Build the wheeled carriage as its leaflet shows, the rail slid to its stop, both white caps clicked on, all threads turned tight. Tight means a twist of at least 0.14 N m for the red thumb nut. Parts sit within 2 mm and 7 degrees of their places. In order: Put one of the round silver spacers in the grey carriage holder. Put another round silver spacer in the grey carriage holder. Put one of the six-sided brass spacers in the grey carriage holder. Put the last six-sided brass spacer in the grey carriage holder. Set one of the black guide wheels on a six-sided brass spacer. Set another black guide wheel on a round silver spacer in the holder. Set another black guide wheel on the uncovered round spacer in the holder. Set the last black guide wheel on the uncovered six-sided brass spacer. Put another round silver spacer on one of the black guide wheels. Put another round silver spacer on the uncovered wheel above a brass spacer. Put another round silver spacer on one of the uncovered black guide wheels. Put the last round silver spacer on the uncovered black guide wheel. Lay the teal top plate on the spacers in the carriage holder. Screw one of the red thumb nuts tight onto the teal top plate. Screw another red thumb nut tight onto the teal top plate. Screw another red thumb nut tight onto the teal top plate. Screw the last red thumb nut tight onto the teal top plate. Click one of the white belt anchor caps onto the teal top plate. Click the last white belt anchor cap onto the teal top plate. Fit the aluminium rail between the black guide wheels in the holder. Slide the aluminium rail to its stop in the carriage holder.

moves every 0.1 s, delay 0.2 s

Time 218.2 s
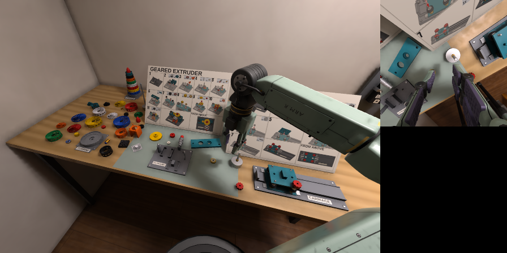C541 R530601341501600500574500433036e582554269

R474501517500465500500
R474501517500465500500
R474500516501465500500
R474500516501466500500e486501526
R474500516500465500500
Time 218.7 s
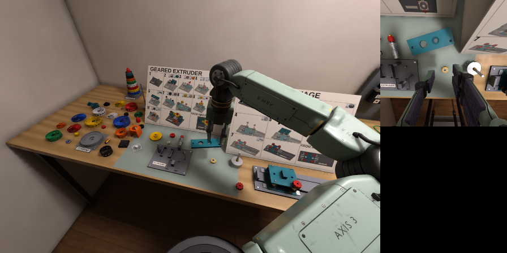C541 R517601350500600500600500490036e576558285

R473500517500465500500
R472500518500465501500e482497525
R471500518501465500500e480490522
R471499519501465500500e479493523
R471500518500465500500
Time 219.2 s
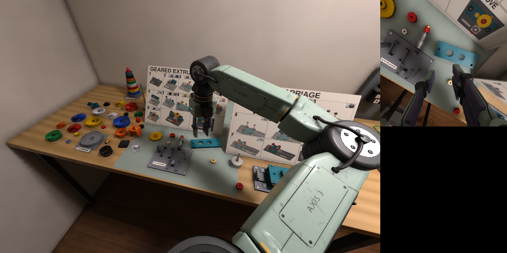C541 R502601359500600500586500550036e567556298

R469500520500464501500
R468501520500465500500
R466502521501465500500
R464507522501465500500
R464515523501465501500
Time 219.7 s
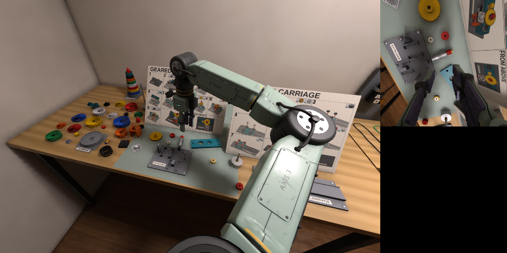C541 R486602369500600500541500591036e553558312

R470527520500468500500
R478536515500472500500
R488533508501482500500
R495525503
R498512500501498501500
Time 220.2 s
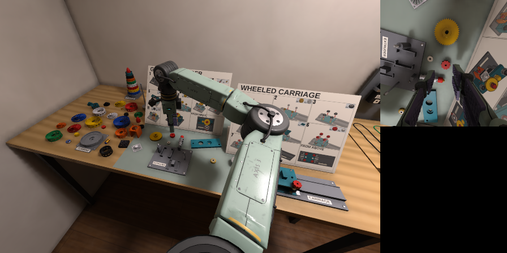C541 R473615378501600499490501600036e542566322

R500504500
hold
hold
R500506500
R501512501
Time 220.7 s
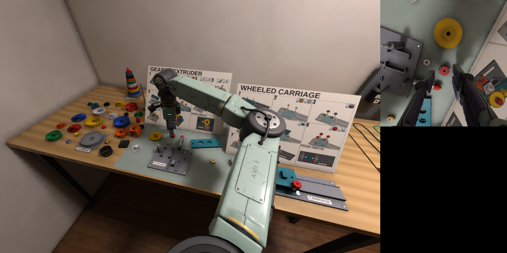C541 R472618378500600500488500599036e542568322

R501516501
R501514501
R501509500
hold
hold
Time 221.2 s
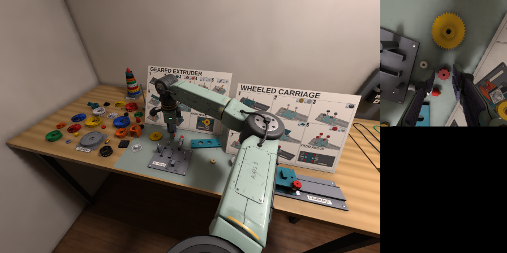C541 R473624378500600500489500599036e543571322

R500500500500500500481
hold
hold
hold
hold
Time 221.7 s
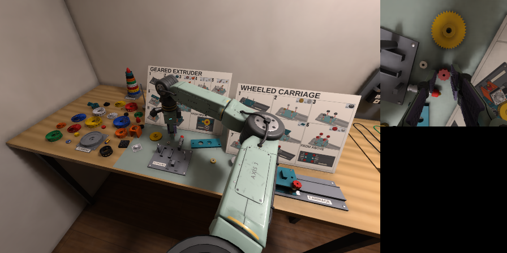C541 R473624378500600500489500599023e543571322

hold
R500500500500500500493
R500500500500500500504
hold
hold
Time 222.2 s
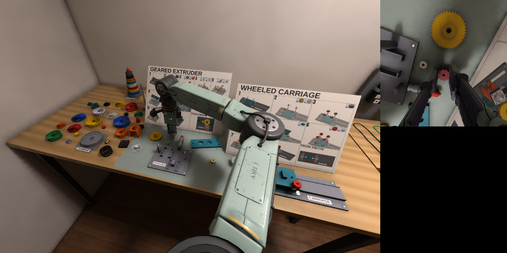C541 R473624378500600500489500599022e543571322

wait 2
R500492500500499500500
R499481500500496500500
R498468497500486500500
R496460494500475500500
R493459489500468500500
R491463485500465500500e497476496
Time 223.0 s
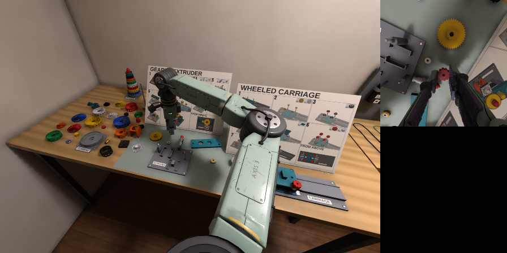C541 R472613377500600500470500595022e542566321

R488471480500464499500e497477496
R486478476500463499500e498485497
R484488474499464500500
R484493473499464500500
R483496473499464500500e499489497
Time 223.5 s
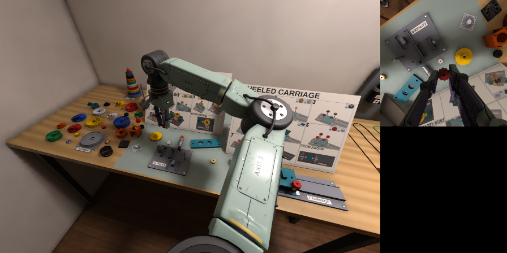C541 R466599367500600501419500559022e541557320

R483498473500464500500e498488497
R484499474499465500500e497496500
R484499473499464500500
R485498474499464500500
R485498474500464500500
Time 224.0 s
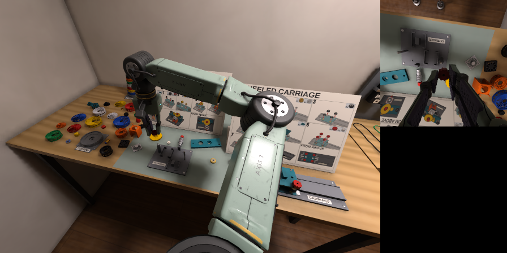C541 R457597353500600500400500499022e539555320

R484499474500465500500e495492500
R483499473499465500500e493489500
R482498471499464500500
R482498470499464501500
R481499469500464500500
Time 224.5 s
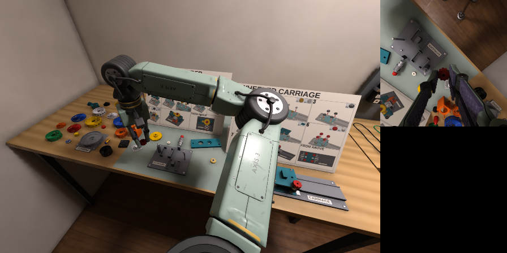C541 R449597338501600500421501439022e536554322

R480498466500465500500
R478500463500467500500
R477503462499470500500
R481507469499480500500
R488509481499491500500
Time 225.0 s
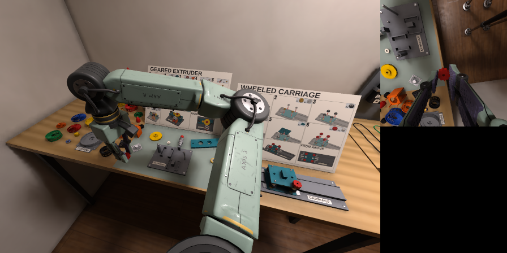C541 R438597320500600501470501405022e526556326

R496506492
R499502497
hold
hold
hold
B500498500
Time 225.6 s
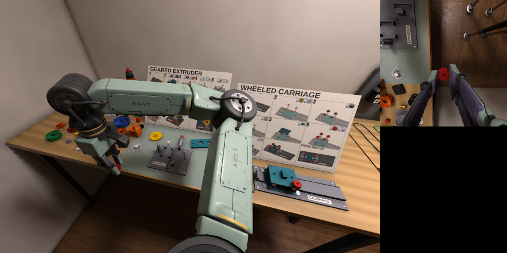C541 R435599315500600500477500403022e522557327

B501495500
B502492500
B503488500
B504484500
B504481500
B505477500
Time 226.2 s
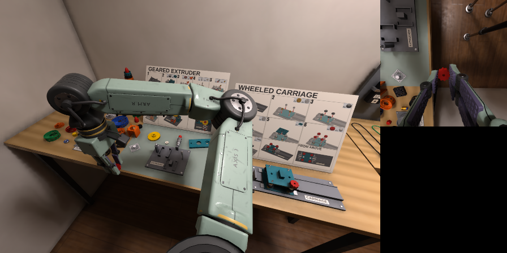C541 R435599315500600500477500403022e524557327

B505474500
B506472500
B507469500
B508466500
B508463500
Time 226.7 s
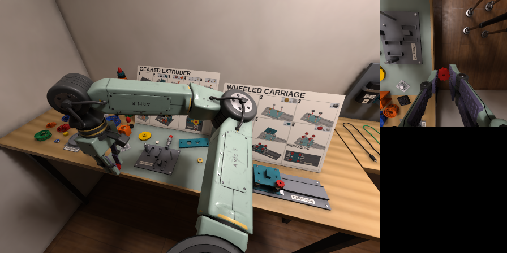C541 R435599315500600500477500403022e524558327

B508462500
B509460500
B510458500
B510455500
B510454500
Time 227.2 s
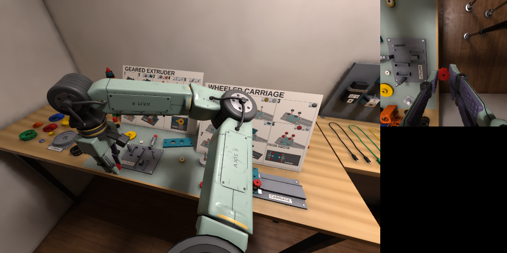C541 R435599315500600500477500403022e525558327

B510454500
B510454500
B510453500
B510452500
B511452500
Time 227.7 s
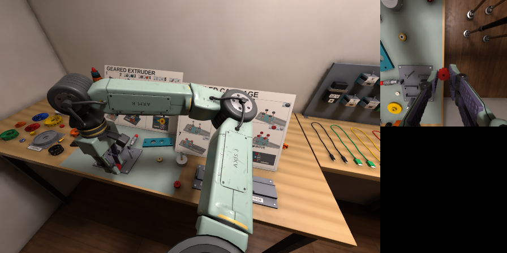C541 R435599315500600500477500403022e525557327

B511452500
B510454500
B510454500
B510456500
B510458500
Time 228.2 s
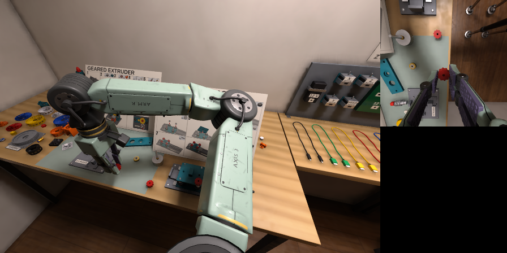C541 R435599315500600500477500403022e525557327

R499501500 B509458500
B508460500
B508462500
B508466500
B507469500
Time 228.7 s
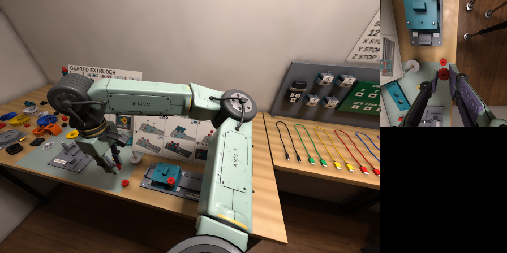C541 R435599315500600500477500403022e524558327

B506471500
B506474500
B505477500
B504481500
B503484500
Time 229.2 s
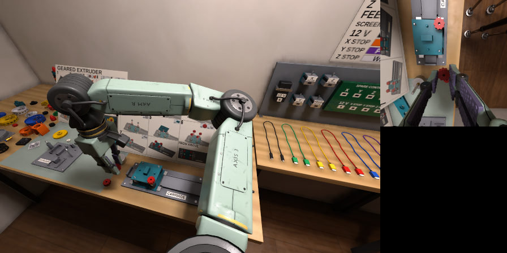C541 R435599315500600500477500403022e523558328

B503487500
B502490500
B502494500
hold
hold
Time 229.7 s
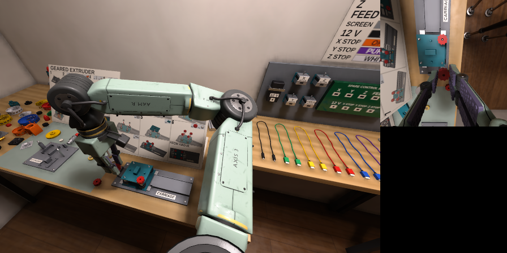C541 R435599315500600500477500403022e523558327

hold
hold
hold
R501505500
R502510500500499500500
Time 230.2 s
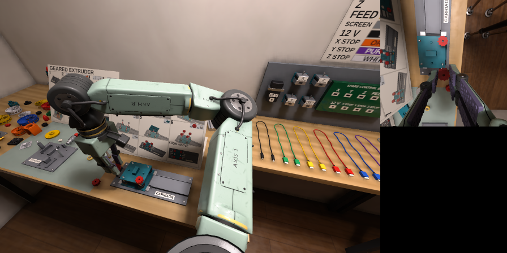C541 R435599315500600500477500403022e522558327

R503517499500497500500
R503521499500496500500
R502520500500497500500
R501515500500498500500
R500508500
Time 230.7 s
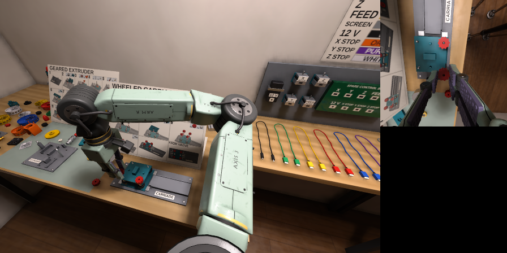C541 R436607315500600500481500402022e524562328

R500502500
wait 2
R500500501
R499501502
R499502503
R499504502
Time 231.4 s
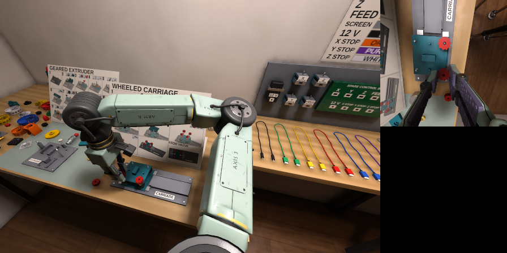C541 R436609315501600500482500402022e524563328

R500505500
R500505499
R500504500
R500502500
hold
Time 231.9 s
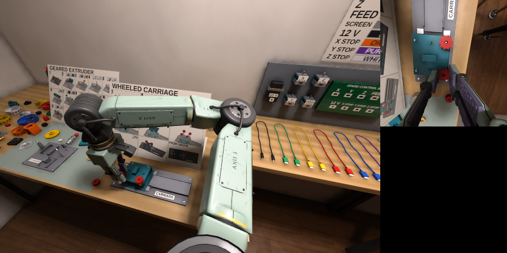C541 R436611316501600500482500402022e524564329

hold
R500501500500522500500
R500501500500544500500
R500501501500555500500
R500501501500555500500
R500501501500556500500
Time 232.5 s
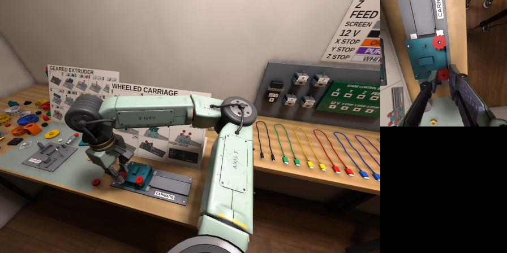C541 R436611316500600500447500415022e525560327

R500501501500557500500
R500501501500556499500
R501501501500556499500
R501501501501556499500e501492497
R501501501501557499500
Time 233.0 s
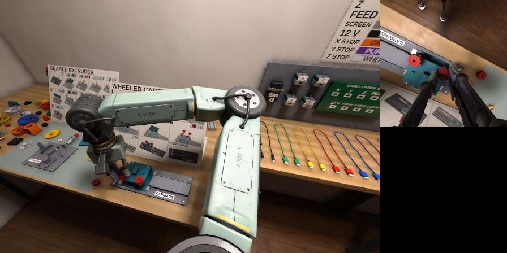C541 R436612316500600499400500497022e526551324

R501501501501555499500e500502501
R501501501500556499500e500502501
R501501501500555499500e499507503
R501500501500556499500e500500500
R501500500501557499500e500502501
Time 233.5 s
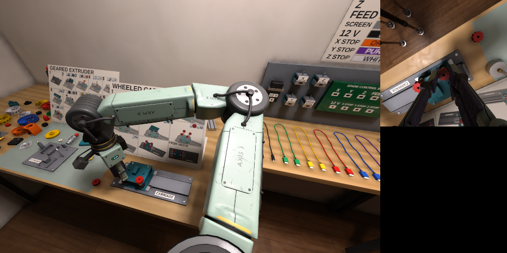C541 R436612316500600499442501582022e526551324

R501500500501553499500e500501501
R501500501500535499500
hold
hold
hold
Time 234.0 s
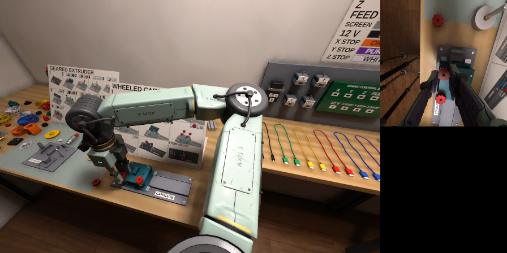C541 R436612316500600499519501598022e526551324

R501500501500499500510
R500500501500494500507
R500500501500475500500
R499500500500455500500
R500500500500444500500
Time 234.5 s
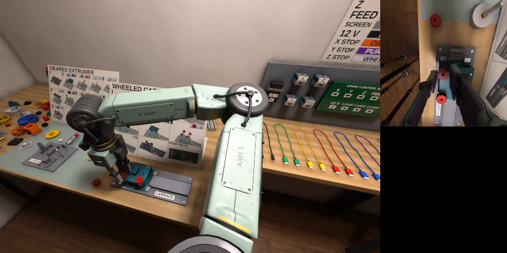C541 R436612316500600499513501599029e526553325

R500500500500441500500
R500500500500441500500
R500500499500442500500
R500500500500441500500
R500501500500442500500e499504501
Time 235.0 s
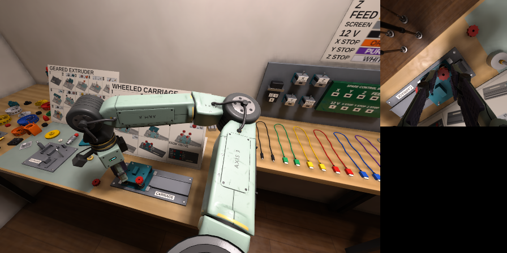C541 R436612316500600500424501565029e525563328

R500500500500441500500
R500500500500441500500e500503501
R500500500500441500500e501496499
R500500500500442500500
R500500500500441500500e501497499
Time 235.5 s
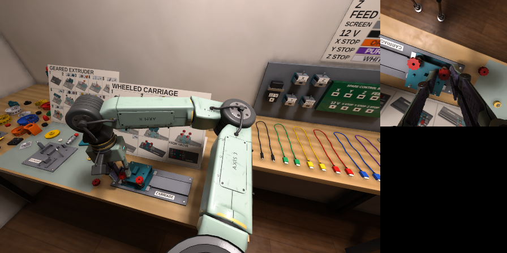C541 R436612316500600500405500469029e524564328

R500500500499442500500e501499500
R500500500500442500500
R500500500500446501489
R500501500500466500500
R500500500500492500500
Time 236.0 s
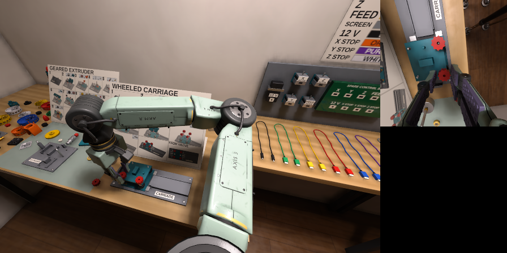C541 R436612316500600500479500402029e524567329

R500500500500522500500
R500500500500545500500
R500499500500556499500
R500499500500558500495
R500499501500559500500e504477493
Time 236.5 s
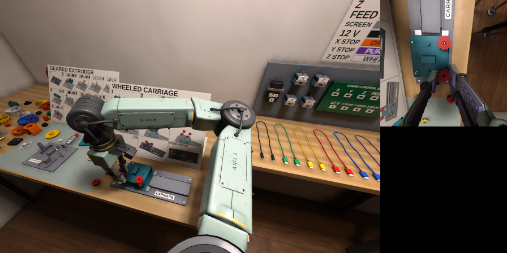C541 R436612316500600500459500409022e525563328

R500499501501559500500
R500499501501559499500
R500499501501558500500
R500499501500558500500e501481493
R500499501500558500500e500494498
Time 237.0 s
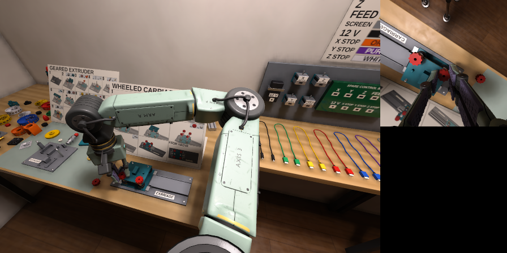C541 R436612316501600500401500489022e526552325

R500499501500559499500e499499500
R500499501501559499500e499504502
R501499501501559499500
R501499501501558499500e500502501
R501499501500559499500
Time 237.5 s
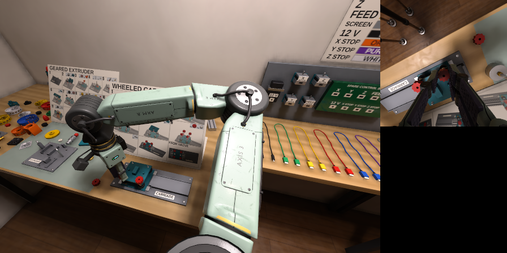C541 R436612315500600500440500580022e526550324

R501499501500555500500e500506502
R501499501500536500500e500509503
hold
R501499501500503499500
hold
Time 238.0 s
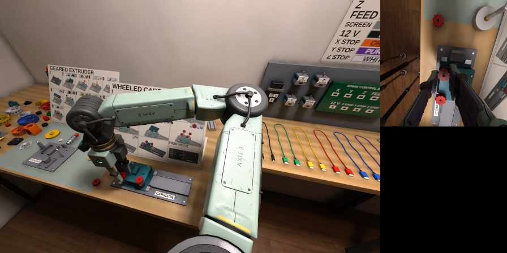C541 R436612316500600499518501598022e526553325

hold
R501499501501498500510
R501499501501494500507
R501500500500475500500
R500501500500455500500
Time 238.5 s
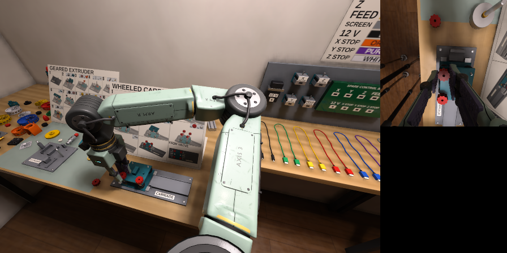C541 R436612316500600500518500598027e526553325

R500501500500443500500
R500500500500442500500
R500500499500441500500
R499500500500441500500
R500500500500441500500e497508502
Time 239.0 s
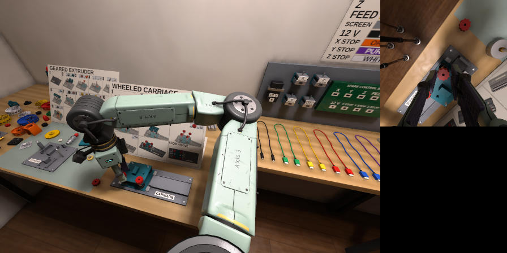C541 R437612316500600500440500580029e525562328

R500500500500442500500e499500500
R500500500500442500500
R500500500500441500500e500499500
R500500500500441500500e500499500
R500499500500442500500
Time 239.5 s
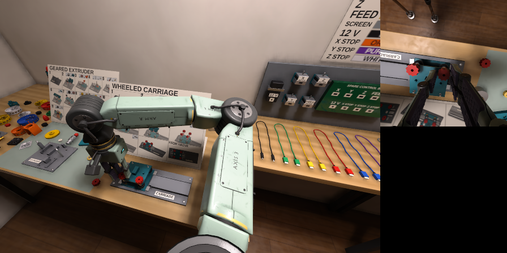C541 R436612316500600500401500489029e525565328

R500500500500441500500e500500500
R500501501500441500500e500497499
R500500500500441500500
R500500499499445500489
R500500500500465500500
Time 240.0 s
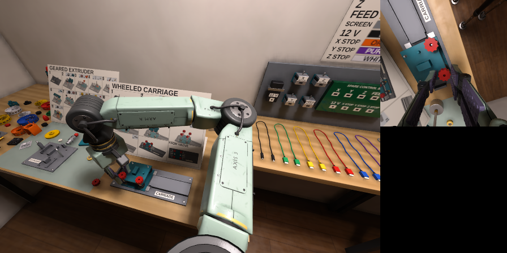C541 R437612316501600500458500409029e524565329

R500500500500490500500
R500500500500522500500
R500500500500545500500
R500500500501557500495
R500500500500559500500
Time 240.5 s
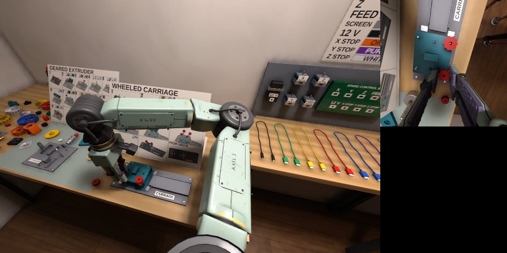C541 R436612316500600499478500402022e524566329

R500500501500558500500
R500500501500559499500
R500499501500559499500
R500499501501558499500
R500499501501559500500
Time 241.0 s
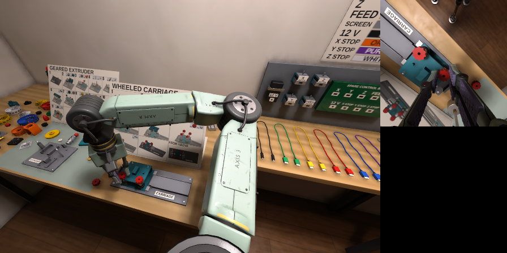C541 R436612316500600499405500468022e526556326

R500499501501559500500e501491497
R500499501501558500500
R500499501501559499500e499499500
R500499501500559499500e500500500
R501499502500558500500e500504501
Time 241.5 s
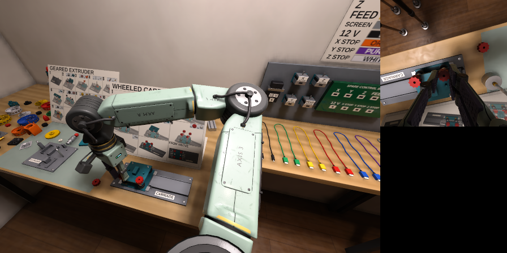C541 R436612315500600500425500566022e526550324

R501499501500559500500e501500500
R501499501501555499500
R501499501501535499500
R501499501500514499500
hold
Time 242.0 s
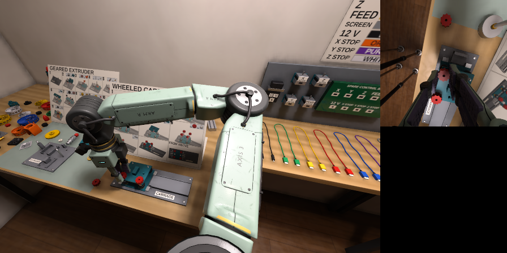C541 R436612316500600500513500599022e526549323

hold
R500500500500500500500
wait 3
R501500501500499500510
R501500501500494500507
R501500501500475500500
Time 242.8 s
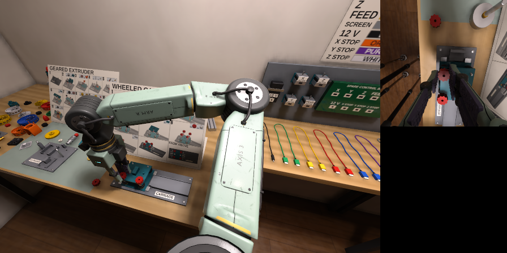C541 R436612316500600499519501598022e526549323

R500500500500455500500
R500500500500443500500
R500500500500442500500
R500500500500442500500
R500500500500442500500
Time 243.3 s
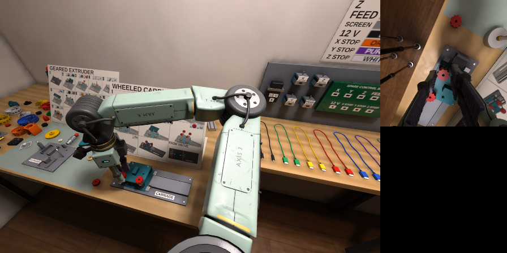C541 R436612316500600500457501590029e526556326

R500500499500442500500
R500500500500442500500
R500500500500442500500e499508502
R500500500500441500500e500500500
R500500500500440500500
